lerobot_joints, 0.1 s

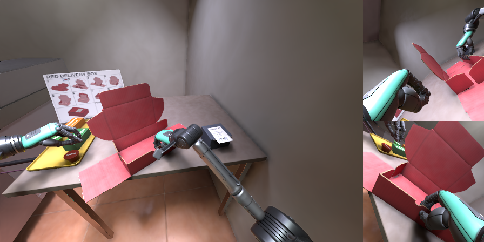R joints 35 15 -32 111 23 -75 8, 535 -7 874, 17 11 -98, 82 53 20, 0, tips 19 53 120, 26 63 125, 7 63 124, -10 43 56, -22 42 51. L joints 35 29 17 77 93 -81 -67, 589 325 935, 40 -54 -74, -44 59 -67, 0, tips 14 -40 123, 23 -47 125, 6 -49 125, -10 -41 60, -22 -41 55. Torso joints 218. Base. Head -10 26. Camera 158 -16 1286, 81 -16 -56, -18 -98 3
{"right_j1.pos": 34.6, "right_j2.pos": 14.7, "right_j3.pos": -31.8, "right_j4.pos": 110.8, "right_j5.pos": 22.8, "right_j6.pos": -74.6, "right_j7.pos": 8.3, "right_grip.pos": 0, "right_thumb_x.pos": 18.6, "right_thumb_y.pos": 52.5, "right_thumb_z.pos": 119.5, "right_index_x.pos": 25.5, "right_index_y.pos": 62.8, "right_index_z.pos": 125.4, "right_middle_x.pos": 7.3, "right_middle_y.pos": 63.2, "right_middle_z.pos": 123.6, "right_ring_x.pos": -10.1, "right_ring_y.pos": 43.2, "right_ring_z.pos": 56.0, "right_little_x.pos": -22.1, "right_little_y.pos": 42.1, "right_little_z.pos": 51.1, "left_j1.pos": 34.7, "left_j2.pos": 29.0, "left_j3.pos": 17.2, "left_j4.pos": 76.5, "left_j5.pos": 93.0, "left_j6.pos": -81.3, "left_j7.pos": -67.2, "left_grip.pos": 0, "left_thumb_x.pos": 13.8, "left_thumb_y.pos": -39.7, "left_thumb_z.pos": 123.4, "left_index_x.pos": 23.2, "left_index_y.pos": -47.1, "left_index_z.pos": 124.6, "left_middle_x.pos": 5.6, "left_middle_y.pos": -49.0, "left_middle_z.pos": 125.0, "left_ring_x.pos": -9.7, "left_ring_y.pos": -40.9, "left_ring_z.pos": 60.1, "left_little_x.pos": -21.6, "left_little_y.pos": -40.6, "left_little_z.pos": 54.6, "t1.pos": 218.4, "forward.pos": 0.0, "left.pos": 0.0, "turn_left.pos": 0.0, "pan.pos": -10.2, "tilt.pos": 25.7}

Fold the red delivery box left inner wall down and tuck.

{"right_j1.pos": 34.2, "right_j2.pos": 14.7, "right_j3.pos": -32.2, "right_j4.pos": 109.3, "right_j5.pos": 22.6, "right_j6.pos": -74.6, "right_j7.pos": 8.1, "right_grip.pos": 0, "right_thumb_x.pos": 20.5, "right_thumb_y.pos": 78.6, "right_thumb_z.pos": 102.4, "right_index_x.pos": 20.2, "right_index_y.pos": 41.9, "right_index_z.pos": 116.5, "right_middle_x.pos": 5.6, "right_middle_y.pos": 46.1, "right_middle_z.pos": 115.7, "right_ring_x.pos": -10.3, "right_ring_y.pos": 42.6, "right_ring_z.pos": 56.5, "right_little_x.pos": -21.8, "right_little_y.pos": 42.1, "right_little_z.pos": 51.1, "left_j1.pos": 26.4, "left_j2.pos": 28.2, "left_j3.pos": 21.8, "left_j4.pos": 83.8, "left_j5.pos": 95.4, "left_j6.pos": -82.3, "left_j7.pos": -67.3, "left_grip.pos": 20, "left_thumb_x.pos": 13.8, "left_thumb_y.pos": -23.7, "left_thumb_z.pos": 124.4, "left_index_x.pos": 25.2, "left_index_y.pos": -68.1, "left_index_z.pos": 127.6, "left_middle_x.pos": 6.6, "left_middle_y.pos": -64.0, "left_middle_z.pos": 126.0, "left_ring_x.pos": -9.7, "left_ring_y.pos": -39.9, "left_ring_z.pos": 63.1, "left_little_x.pos": -20.6, "left_little_y.pos": -38.6, "left_little_z.pos": 57.6, "t1.pos": 217.6, "forward.pos": 0.1, "left.pos": -0.1, "turn_left.pos": 0.0, "pan.pos": -10.0, "tilt.pos": 25.8}
